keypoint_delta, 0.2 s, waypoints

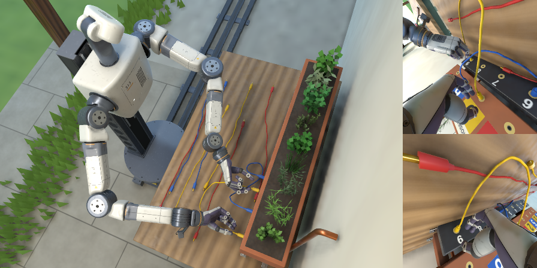R -19 1351 201, 86 14 -50, 29 66 69, 26, tips 15 26 124, 24 67 125, 7 68 125, -10 40 66, -22 39 59. L 62 1261 365, 93 19 -33, 37 -32 87, 26, tips 15 -27 124, 24 -67 126, 6 -67 126, -10 -40 66, -21 -39 60. Base. Camera 1422, -9 90 42, 99 10 0

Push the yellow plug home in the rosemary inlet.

R500500500499497497501503503t500501500i500501500m500501500r500500500l500500500 L501512497501497503498501496t500500500i500500500m500500500r500500500l500500500 B500500500
